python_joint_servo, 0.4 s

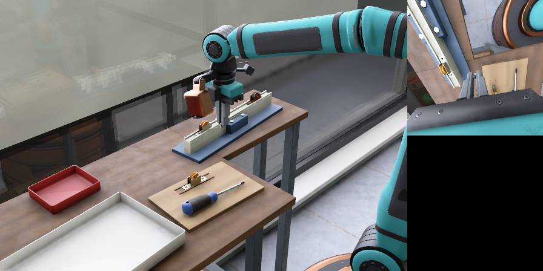R joints -21 -9 115 -1 75 -76, 520 172 130, 0 -1 -100, -99 -12 0, 8. Camera -470 968 817, 70 -51 -50, -60 -80 -1
arm.servo_j([-0.365, -0.165, 1.999, -0.013, 1.305, -1.318])
arm.gripper.move(0.008)

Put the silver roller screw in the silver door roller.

arm.servo_j([-0.604, -0.157, 2.040, 0.000, 1.259, -1.046])
arm.gripper.move(0.000)
